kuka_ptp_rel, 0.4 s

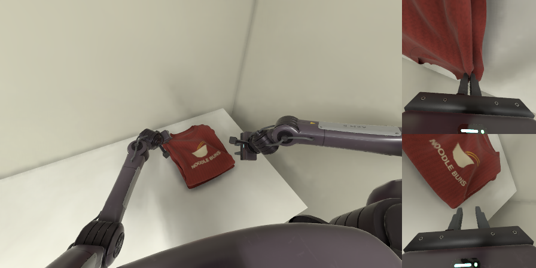R joints 89 79 -115 123 -38 -28 -134, 461 -286 962, 49 8 -87, 85 -28 45, 30. L joints 27 0 -21 65 -17 -54 53, 664 36 873, 51 -22 -83, -16 92 -35, 4. Torso joints 829. Base. Head -15 50. Camera 130 -23 1536, 62 -17 -77, -26 -97 0

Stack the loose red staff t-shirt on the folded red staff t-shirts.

L: PTP_REL {A1 -0.45, A2 0.39, A3 0.59, A4 0.94, A5 -0.63, A6 -0.54, A7 -0.03}
L: GRIP(24.4)
